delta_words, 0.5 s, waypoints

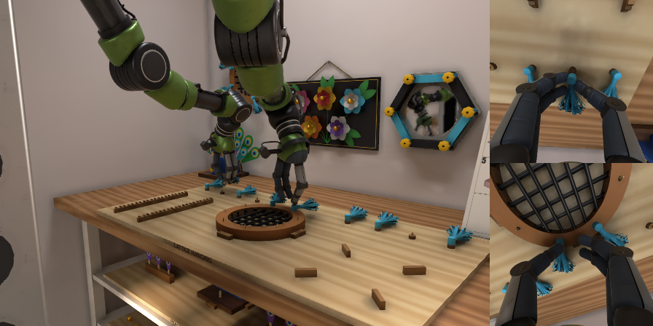R 105 239 928, -4 100 8, -44 -9 89, 22, tips 0 -20 146, 12 19 146, -12 19 147. L -70 251 1194, 2 100 -2, -67 3 74, 6, tips 0 11 145, 12 -12 147, -12 -12 146. Base. Camera 1048, 0 17 99, 100 2 0

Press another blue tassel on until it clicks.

R down 16 tipaway 0t500499500i500500500m500500500 L up 18 near 2 tipaway 0 close 6t500493497i500509497m500505498 B500500500
